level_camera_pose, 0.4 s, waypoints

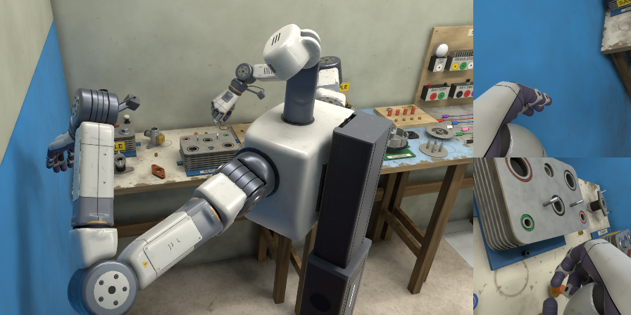R -36 791 1577, -19 94 27, -65 8 -76, 5, tips 17 33 106, 18 62 108, 6 43 74, -10 41 66, -22 39 59. L -321 540 806, 0 100 0, 79 0 -61, 96, tips 15 12 123, 21 -106 124, 4 -106 125, -13 -107 122, -28 -104 102. Base. Camera 879, 2 52 86, 100 -3 0
R491698644481594527435508424005t500500500i500500500m500500500r500500500l500500500 L420635452500600500579500439096t500500500i500500500m500500500r500500500l500500500 B500500500

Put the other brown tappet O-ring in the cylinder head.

R488712674470585543418500443005r500500499l501500500
